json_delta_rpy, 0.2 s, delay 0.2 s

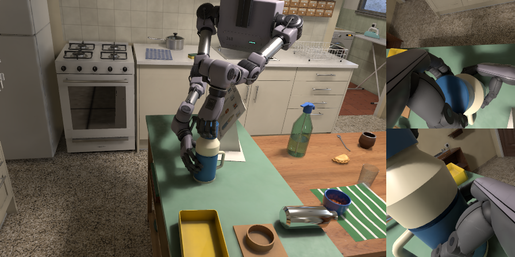R 638 100 899, 0 90 -43, 100 0 -1, 86, tips 15 -1 125, 25 101 125, 5 99 126, -15 98 123, -38 93 107. L 642 103 1058, -39 7 -92, -90 18 40, 66, tips 15 -6 124, 24 -87 125, 5 -88 125, -14 -82 122, -35 -81 110. Base. Camera 1598 484 1582, -80 -38 -46, -46 88 8

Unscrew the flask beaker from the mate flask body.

{"right": {"grip": 0.74}, "left": {"position": {"x": -1.1, "y": 0.9, "z": 0.3}, "rotation": {"roll": 0.1, "pitch": 0.3, "yaw": 23.2}, "grip": 0.54}}
